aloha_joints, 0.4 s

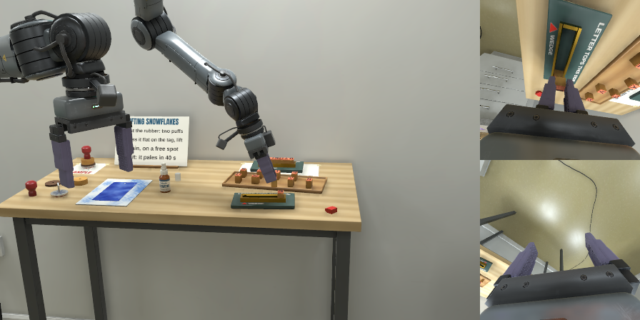R joints 9 -8 -16 92 -18 -103 -154, 459 -67 267, 1 1 -100, 16 -99 -1, 94. L joints -35 13 16 94 -7 -47 52, 220 480 81, 22 27 -93, -77 64 0, 21. Torso joints 786. Base. Camera 1224 -326 507, -78 55 -28, 58 81 -3
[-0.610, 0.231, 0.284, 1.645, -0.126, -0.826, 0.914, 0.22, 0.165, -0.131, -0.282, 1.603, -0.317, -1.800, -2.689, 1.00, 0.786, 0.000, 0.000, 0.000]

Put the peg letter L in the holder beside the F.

[-0.607, 0.239, 0.260, 1.622, -0.107, -0.796, 0.891, 0.00, 0.165, -0.131, -0.282, 1.603, -0.317, -1.800, -2.689, 1.00, 0.786, 0.000, 0.000, 0.000]
